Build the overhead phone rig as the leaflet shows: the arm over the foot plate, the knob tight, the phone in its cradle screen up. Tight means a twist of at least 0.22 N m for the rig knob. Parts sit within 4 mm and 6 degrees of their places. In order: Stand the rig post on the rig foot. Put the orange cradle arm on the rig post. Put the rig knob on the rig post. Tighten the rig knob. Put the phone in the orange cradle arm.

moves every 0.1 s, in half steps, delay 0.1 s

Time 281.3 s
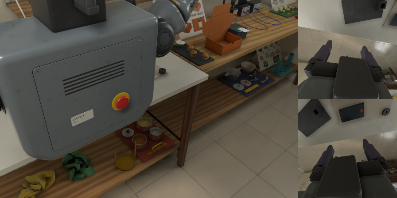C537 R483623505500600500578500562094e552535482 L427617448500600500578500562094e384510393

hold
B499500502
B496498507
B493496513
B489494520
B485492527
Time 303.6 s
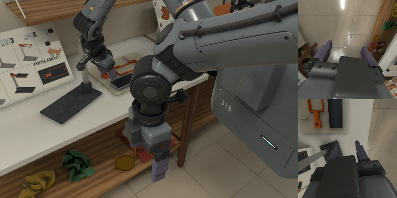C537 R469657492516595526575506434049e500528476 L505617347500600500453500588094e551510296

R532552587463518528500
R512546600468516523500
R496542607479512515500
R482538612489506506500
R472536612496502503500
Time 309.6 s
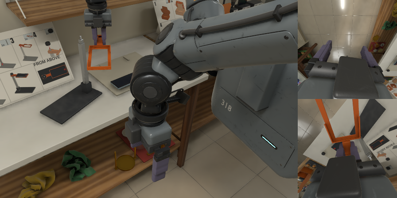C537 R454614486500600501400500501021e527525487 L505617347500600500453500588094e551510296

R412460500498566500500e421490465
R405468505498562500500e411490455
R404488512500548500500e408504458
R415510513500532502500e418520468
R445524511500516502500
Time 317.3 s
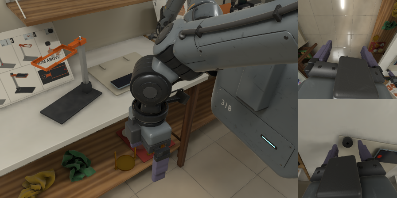C537 R526680552500600500448500415064e542552502 L505617347500600500453500588094e551510296

R500528500500512498500
R500530500500504500500
R500520500
hold
hold
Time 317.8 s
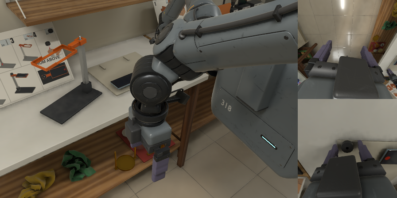C537 R526686552501600499441500419064e541557504 L505617347500600500453500588094e551510296

R500498500500500500460
R500500500500500500460
R500500500500500500460
R500500500500500500460
R500500500500500500460
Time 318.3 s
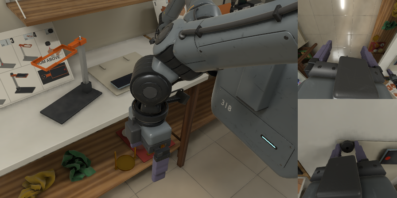C537 R526686552501600499441500419036e541557504 L505617347500600500453500588094e551510296

R500500500500500500490
R500500500500500500490
R500500500500500500490
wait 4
R500482500
R498460498e514468491
R491432498500498500500
R480412492500494500500
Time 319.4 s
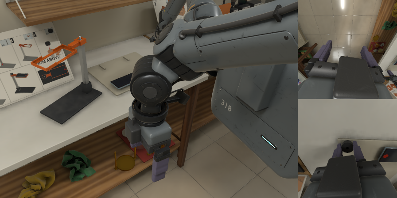C537 R526680552500600499441500419036e543550502 L505617347500600500453500588094e551510296

R458408484500484500500
R436412475498470500500
R422420467498454500500
R415428464500442500500
R412434461500436500500
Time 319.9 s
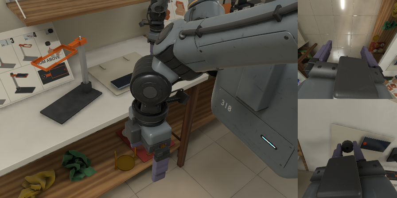C537 R510655546500600500467500406036e536531492 L505617347500600500453500588094e551510296

R412436459498432500500e460456463
R412438459498432500500e462460463
R411440457500434500500
R410438457500434500500
R411438455500434500500
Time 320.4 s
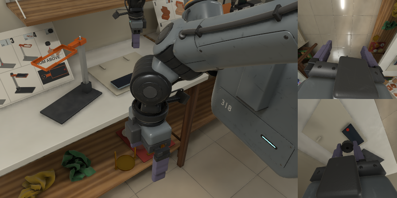C537 R486638534500600501530501405036e523520481 L505617347500600500453500588094e551510296

R411438455500434500500
R411440455498434500500
R411440455498432500500
R411440455500434500500
R411442453500440500500
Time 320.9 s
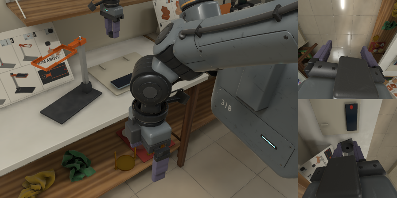C537 R461621522500600501582500443036e511513467 L505617347500600500453500588094e551510296

R413442453500446500500
R417448456500460500500
R426458458500476500500
R449478470
R470496484500498500500
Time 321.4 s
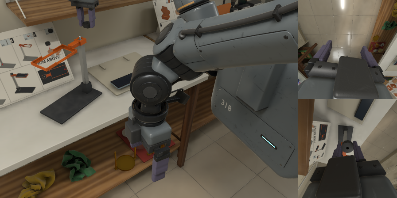C537 R439607509500600501597500478036e502512458 L505617347500600500453500588094e551510296

R486504493
R493504497
hold
R500500500
hold
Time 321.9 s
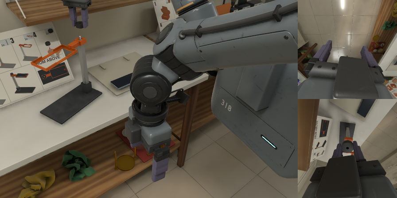C537 R436608508500600501597500478036e501513458 L505617347500600500453500588094e551510296

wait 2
R498510490
R496522482
R496528480500498500500
R497526484
R498522490
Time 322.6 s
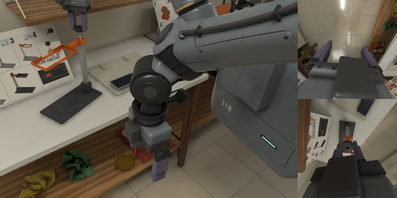C537 R435612504501600501598500478036e499514458 L505617347500600500453500588094e551510296

R499520496
R498518498
R500514500
R500508500
hold
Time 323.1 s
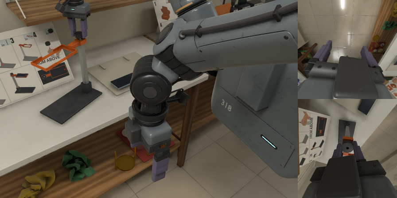C537 R435617504501600501598500478036e498515459 L505617347500600500453500588094e551510296

hold
hold
R500502498500528500500
R500502498500560502500
R500502500500588502500
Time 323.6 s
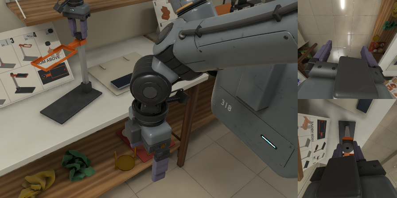C537 R435617504501600502590500457036e499515460 L505617347500600500453500588094e551510296

R498502500500606502500
R498502500500614502500
R500502500500616502500
R500502498500616502500
R500502498500616502500
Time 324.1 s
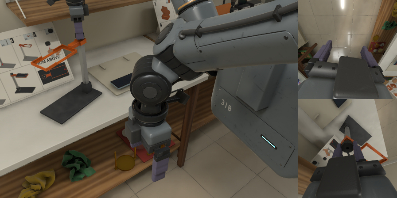C537 R435617504501600501506501400036e503519469 L505617347500600500453500588094e551510296

R500502500500616502500
R500502500500614502500
R498502500500616502500
R500502500500616502500
R500502498500614502500
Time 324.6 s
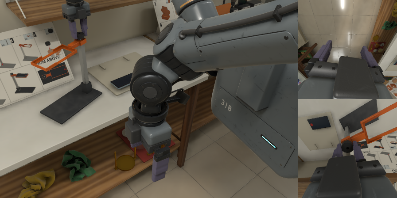C537 R435617504500600501413501450036e506526478 L505617347500600500453500588094e551510296

R500502498500614502500
R500502500500616502500
R500502500500616500500
R500502500500616500500e498514509
R500502498500616502500e498500498
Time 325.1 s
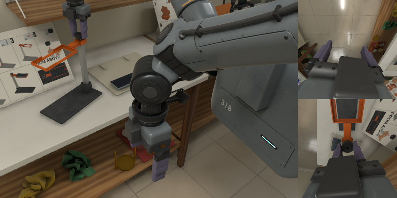C537 R435617504500600501417500555036e506533484 L505617347500600500453500588094e551510296

R500502498500614502500e500498498
R500502498500614500500e498500498
R500502498500616500500e498502500
R500502498500614502500e500502502
R502502498500596502500e500500500
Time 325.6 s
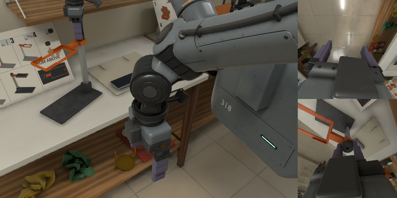C537 R435617504500600502511498599036e506533484 L505617347500600500453500588094e551510296

R502502498500572500500e500498498
R500502498498540500500
hold
hold
hold
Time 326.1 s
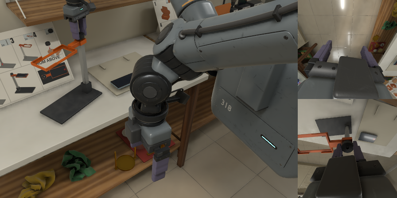C537 R435617504500600502544498590036e506532484 L505617347500600500453500588094e551510296

R500502498500500500513
hold
hold
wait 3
R500500502500484500500
R500500502500458500500
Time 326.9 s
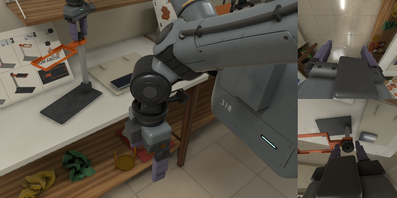C537 R435618503500600502543498590049e506532484 L505617347500600500453500588094e551510296

R500500500500432498500
R500500500500408498500
R500498500498394498500e497470474
R502500502498392498500
R500500500500390500500
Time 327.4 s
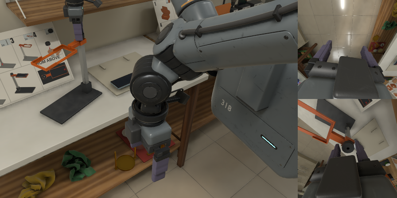C537 R435617504501600501465499594049e505526478 L505617347500600500453500588094e551510296

R500500500500390500500
R500498502500390498500e491474467
R500500500500392498500
R498500500500392500500
R500500500498390500500
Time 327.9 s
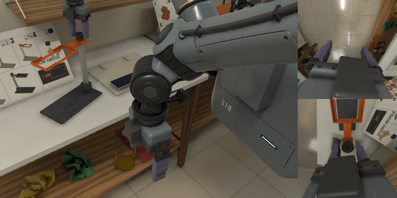C537 R435618504501600501401501516049e503520470 L505617347500600500453500588094e551510296

R500500500498390498500
R498500500500392500500e484484464
R500500500500392500500
R500498500500390498500
R500500500500390498500
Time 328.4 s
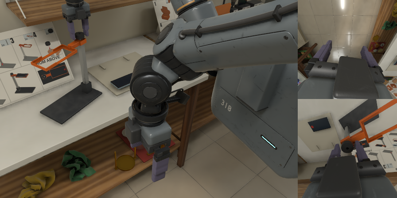C537 R435618504501600501438501422049e499516461 L505617347500600500453500588094e551510296

R500500500498392500500
R500500500498392500500
R500500500500392500500
R500500500500390498500
R500500500500390498500e493502493
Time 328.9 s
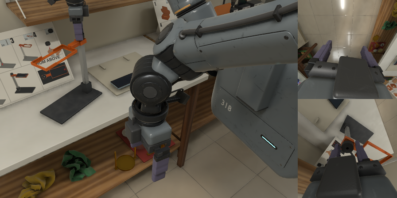C537 R435618504500600501537501407049e494515454 L505617347500600500453500588094e551510296

R500498500500402500500e503500504
R500500500498420498500e503500504
R500500500500448498460
R500500500500478500460
R500500500500494500460
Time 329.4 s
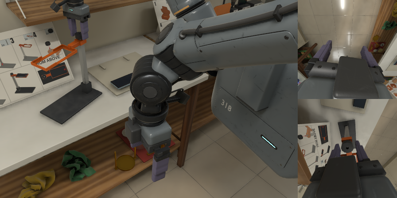C537 R435617503501600501590500456049e494515454 L505617347500600500453500588094e551510296

R500500500500500500500
hold
R500500500500500500460
hold
hold
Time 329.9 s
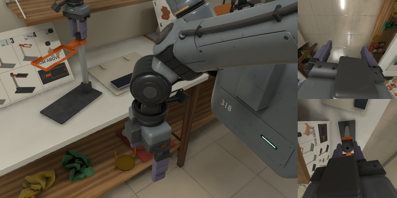C537 R435617503501600501590500456036e494515454 L505617347500600500453500588094e551510296

R500500500500516500500
R500500500500540500500
R500500500500568502500
R500500500500596502500
R500500500500610502500
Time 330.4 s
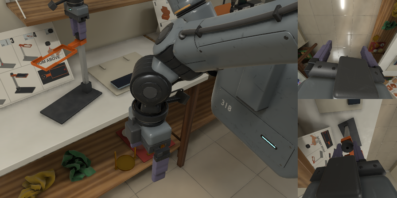C537 R435617504500600501558501418036e497515458 L505617347500600500453500588094e551510296

R498500500500614502500
R498500500500614500500
R500500500500614500500
R500500500500614502500
R500500500500616502500
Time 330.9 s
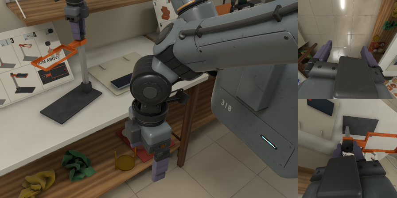C537 R435618504500600501453501412036e502518466 L505617347500600500453500588094e551510296

R500500498500614502500
R500500498500614502500
R500500500500614502500
R498500500500614500500
R498500498500614500500
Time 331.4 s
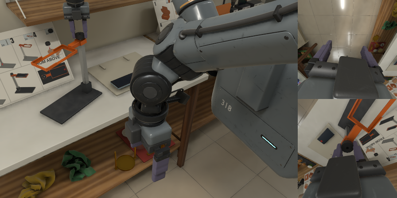C537 R435618504501600501401500513036e505524475 L505617347500600500453500588094e551510296

R500500498500614502500
R500500498500614502500
R498500498500614502500
R498500498500614502500e500526520
R498500498500614502500e500516512
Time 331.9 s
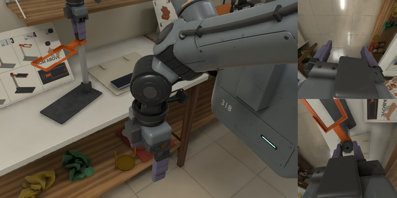C537 R435618504501600502456499590036e506532483 L505617347500600500453500588094e551510296

R498500498500616502500e499510506
R498500500500616502500e498504502
R498500500500614502500e500498500
R498500498500614502500e500502502
R500500498500602502500e500504502
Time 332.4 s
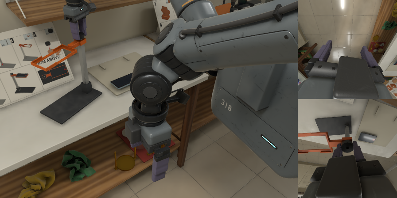C537 R435618504501600501568499573036e506533484 L505617347500600500453500588094e551510296

R500500500500582502500
R500500500500552500500
R500500500500522500500
hold
hold
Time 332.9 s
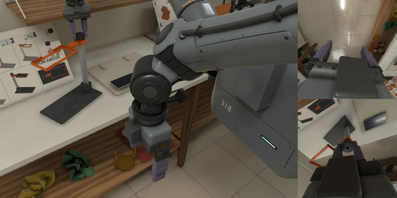C537 R435618504501600501588499548036e506535485 L505617347500600500453500588094e551510296

R500500500500500500513
hold
hold
hold
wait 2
R500500500500496500500
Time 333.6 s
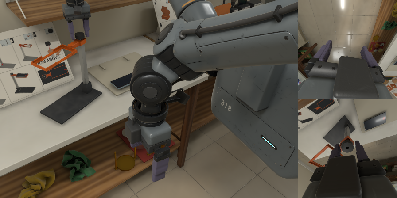C537 R435618504501600501588499547049e506535485 L505617347500600500453500588094e551510296

R500500500500474500500
R500500500500448500500
R500500500500420498500e496476482
R500500500500398498500
R500500500500388500500
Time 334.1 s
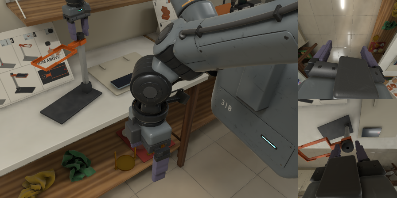C537 R435618504501600501547498588049e506530482 L505617347500600500453500588094e551510296

R500500500500386498500e496470472
R500500502500388498500
R500500500498388498500
R500500500498388498500e494472469
R500500502500388500500
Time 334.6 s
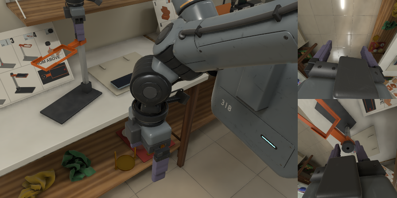C537 R435618504501600501443500582049e504523474 L505617347500600500453500588094e551510296

R498498500500388500500
R498498500500388498500
R500500500500388498500
R500500500498388500500
R500500500498388500500e487486468
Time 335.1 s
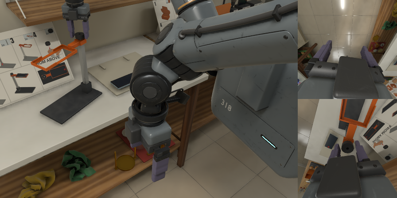C537 R435618504501600501401501488049e502518466 L505617347500600500453500588094e551510296

R500500500500388500500
R500500500500388498500
R498498500500388498500
R498498500500388500500
R500500500498388500500
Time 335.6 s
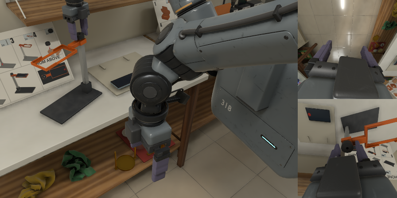C537 R434618504500600502464502407049e497515457 L505617347500600500453500588094e551510296

R500500500498388498500
R500500500500390498500e487502486
R500500500500388500500e497500496
R500500500500392498500e500500500
R500500500500410498500
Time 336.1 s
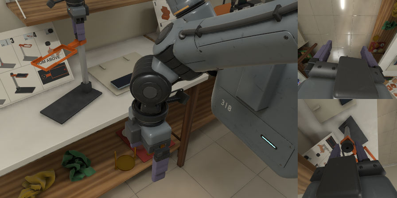C537 R435618504501600502564501423049e494515454 L505617347500600500453500588094e551510296

R500500500498432500460e500500502
R500500500500464500460
R500500500500490500460
hold
hold
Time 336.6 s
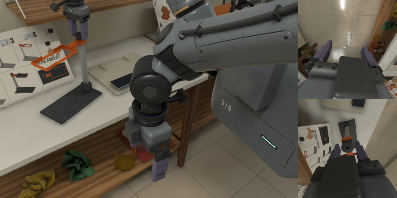C537 R435618504500600501585500447038e494515454 L505617347500600500453500588094e551510296

R500500500500500500462
R500500500500504500500
R500500500500526500500
R500500500500554500500
R500500500500582500500
